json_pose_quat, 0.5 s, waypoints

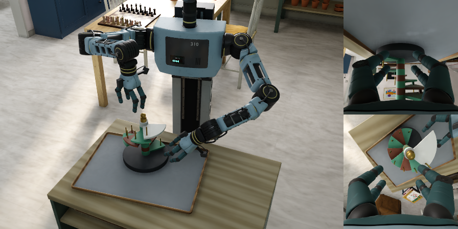R 491 -153 1091, 1 0 -100, 58 82 1, 69, tips 18 -43 131, 19 43 131, -19 42 131, -19 -42 131. L 499 7 870, -8 -70 -70, 99 -13 1, 47, tips 19 32 131, 19 -31 131, -19 -32 131, -19 32 131. Base. Camera 1602 237 1889, -79 -16 -59, -20 98 -1
{"right": {"position": [0.491, -0.153, 1.091], "rotation": [0.004, 0.302, 0.953, 0.002], "gripper": 0.069, "thumb": [0.018, -0.043, 0.131], "index": [0.019, 0.043, 0.131], "middle": [-0.019, 0.042, 0.131], "ring": [-0.019, -0.042, 0.131]}, "left": {"position": [0.499, 0.007, 0.870], "rotation": [0.258, 0.695, 0.608, -0.285], "gripper": 0.047, "thumb": [0.019, 0.032, 0.131], "index": [0.019, -0.031, 0.131], "middle": [-0.019, -0.032, 0.131], "ring": [-0.019, 0.032, 0.131]}, "base": [0.000, 0.000, 0.000]}

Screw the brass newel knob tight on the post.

{"right": {"position": [0.473, -0.232, 1.092], "rotation": [0.003, 0.302, 0.953, 0.000], "gripper": 0.070, "index": [0.019, 0.044, 0.131], "middle": [-0.019, 0.043, 0.131], "ring": [-0.019, -0.043, 0.131]}, "left": {"position": [0.506, 0.065, 0.906], "rotation": [0.257, 0.695, 0.608, -0.285], "index": [0.019, -0.032, 0.131]}}
